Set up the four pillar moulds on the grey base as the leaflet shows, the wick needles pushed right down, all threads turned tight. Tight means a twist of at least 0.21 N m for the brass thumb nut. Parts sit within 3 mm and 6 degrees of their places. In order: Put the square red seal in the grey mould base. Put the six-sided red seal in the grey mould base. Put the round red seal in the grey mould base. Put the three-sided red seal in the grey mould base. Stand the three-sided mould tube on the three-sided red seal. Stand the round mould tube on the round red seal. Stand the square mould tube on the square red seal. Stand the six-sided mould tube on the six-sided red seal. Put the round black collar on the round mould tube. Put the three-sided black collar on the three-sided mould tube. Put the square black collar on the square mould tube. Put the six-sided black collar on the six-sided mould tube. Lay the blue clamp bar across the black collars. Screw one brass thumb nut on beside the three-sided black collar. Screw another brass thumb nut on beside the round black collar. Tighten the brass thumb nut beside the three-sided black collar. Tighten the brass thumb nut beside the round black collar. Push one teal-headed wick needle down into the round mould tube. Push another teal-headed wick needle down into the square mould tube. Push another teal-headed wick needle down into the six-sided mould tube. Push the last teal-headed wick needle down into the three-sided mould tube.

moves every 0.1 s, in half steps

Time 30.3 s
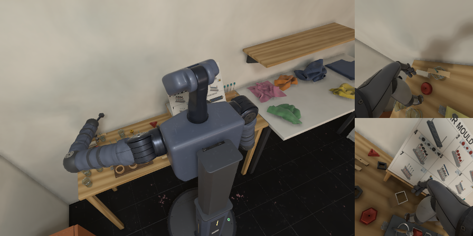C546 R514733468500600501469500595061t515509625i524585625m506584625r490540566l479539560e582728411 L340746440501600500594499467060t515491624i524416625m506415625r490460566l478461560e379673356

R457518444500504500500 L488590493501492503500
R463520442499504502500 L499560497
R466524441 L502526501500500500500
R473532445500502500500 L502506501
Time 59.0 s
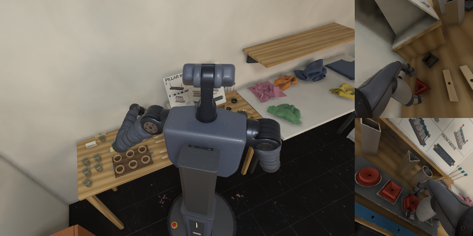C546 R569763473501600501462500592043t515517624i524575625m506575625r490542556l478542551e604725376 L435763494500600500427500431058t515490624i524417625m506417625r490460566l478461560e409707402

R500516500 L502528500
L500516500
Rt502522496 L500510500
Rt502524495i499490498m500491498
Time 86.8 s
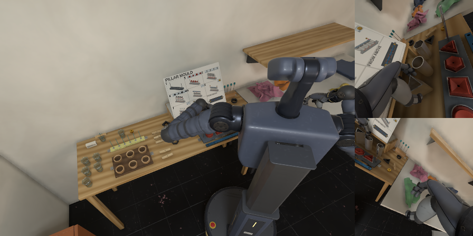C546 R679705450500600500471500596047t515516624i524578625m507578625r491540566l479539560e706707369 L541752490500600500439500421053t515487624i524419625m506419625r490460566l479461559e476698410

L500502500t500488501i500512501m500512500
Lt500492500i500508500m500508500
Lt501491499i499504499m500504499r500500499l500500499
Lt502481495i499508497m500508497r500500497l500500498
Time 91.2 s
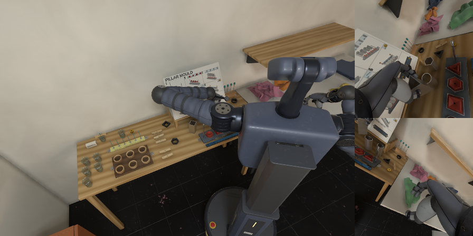C546 R679705450500600500471500596047t515516624i524578625m507578625r491540566l479539560e706707369 L549727488500600500455500411030t515476624i524430625m506431625r490457556l478458551e469650435

hold
hold
L504498499500496500500
L522490495500484500500t501484496
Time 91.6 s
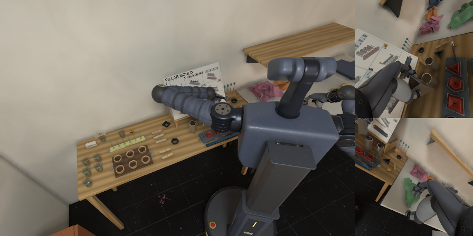C546 R679705450500600500471500596047t515516624i524578625m507578625r491540566l479539560e706707369 L550727488500600500456500410030t515476624i525430625m506431625r490457556l478458551e470649435

L545484490500470500500
L561482488500460500500
L569486485500454500500
L573492484500452500500e590508585
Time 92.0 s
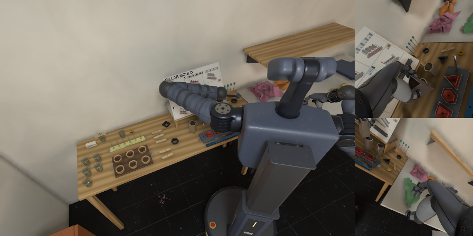C546 R679705450500600500471500596047t515516624i524578625m507578625r491540566l479539560e706707369 L561724485500600500482500402030t515476624i525430625m506431625r490457556l478458551e480651448

L573500484500452500500e602510583
L571506486500452502500e613518576
L569516485500452502500e615528563
L565538485500454500500
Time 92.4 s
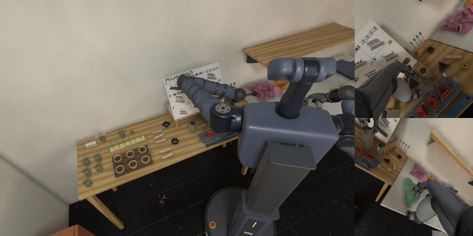C546 R679705450500600500471500596047t515516624i524578625m507578625r491540566l479539560e706707369 L577725482500600500518500402030t515476624i525430625m506431625r490457556l478458551e504655464

L557560486500460500500
L535574491500476500500
L516572496500490500500e534542501
L502546498500496500500
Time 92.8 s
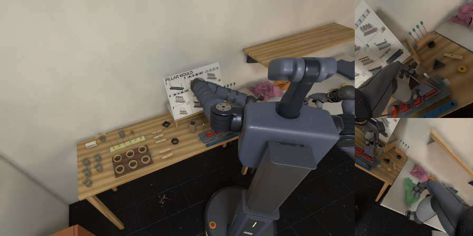C546 R679705450500600500471500596047t515516624i524578625m507578625r491540566l479539560e706707369 L585740480500600500538500407030t515476624i525430625m506431625r490457556l478458551e519666468

hold
L500500500
hold
hold
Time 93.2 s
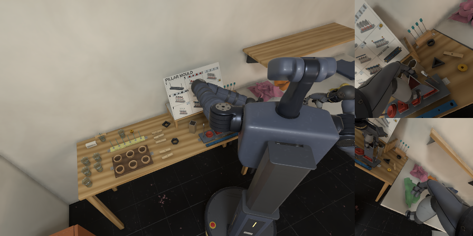C546 R679705450500600500471500596047t515516624i524578625m507578625r491540566l479539560e706707369 L585742480500600500538500408030t515476624i525430625m506431625r490457556l478458551e520667468

hold
L500506498500500502500
L502512498499500506500
L502516498
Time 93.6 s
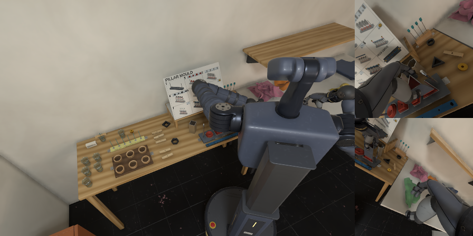C546 R679705450500600500471500596047t515516624i524578625m507578625r491540566l479539560e706707369 L585743480498600500538500408030t515476624i525430625m506431625r490457556l478458551e521668468

L502516500
L500518500
L500516498
L500510498
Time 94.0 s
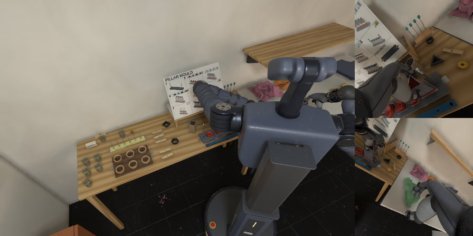C546 R679705450500600500471500596047t515516624i524578625m507578625r491540566l479539560e706707369 L586746480497600500538501408030t515476624i525430625m506431625r490457556l478458551e522670467

L500506500
Lt502483496i497510498m500509497
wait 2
Lt501491498i499505499m501505498
Lt501500500i501500500m501500500
Lt500502500i500498500m500498500
